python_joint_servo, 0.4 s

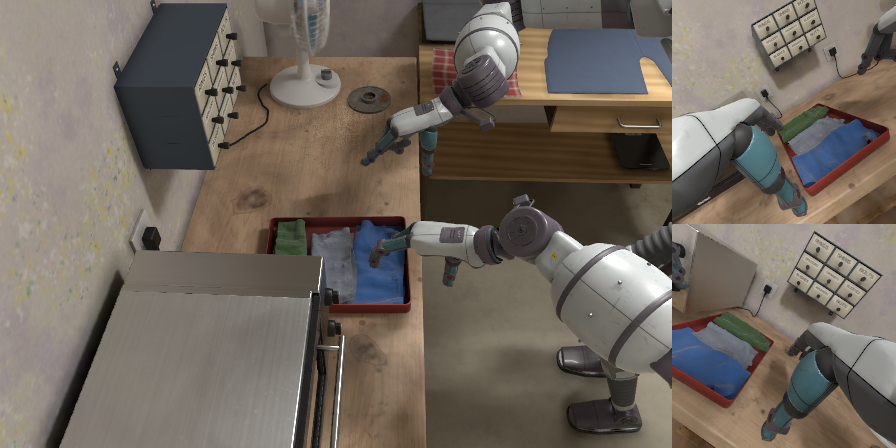R joints 91 41 -74 126 23 -80 73, 690 -11 962, 28 10 -96, 95 15 29, 85, tips 21 -14 152, 22 129 153, 9 54 93. L joints 80 78 -64 133 30 -49 67, 652 281 967, 32 -13 -94, -94 11 -33, 119, tips 22 14 152, 30 -128 154, 5 -130 155. Torso joints 435. Base. Camera 700 985 1855, 9 -67 -74, -100 -9 -4
right.servo_j([1.595, 0.710, -1.299, 2.204, 0.394, -1.392, 1.281])
right.gripper.move(0.085)
right.move_thumb(0.021, -0.014, 0.152)
right.move_index(0.022, 0.129, 0.153)
right.move_middle(0.009, 0.054, 0.093)
left.servo_j([1.395, 1.369, -1.121, 2.316, 0.527, -0.852, 1.165])
left.gripper.move(0.119)
left.move_thumb(0.022, 0.014, 0.152)
left.move_index(0.030, -0.128, 0.154)
left.move_middle(0.005, -0.130, 0.155)
torso.move(0.435)
base.move(0.000, 0.000, 0.000)

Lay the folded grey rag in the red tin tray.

right.servo_j([1.559, 0.799, -1.285, 2.307, 0.353, -1.357, 1.286])
right.move_thumb(0.022, -0.014, 0.152)
right.move_index(0.022, 0.130, 0.153)
left.servo_j([1.395, 1.368, -1.122, 2.316, 0.527, -0.853, 1.165])
left.move_thumb(0.022, 0.013, 0.153)
left.move_index(0.030, -0.130, 0.154)
left.move_middle(0.005, -0.131, 0.155)
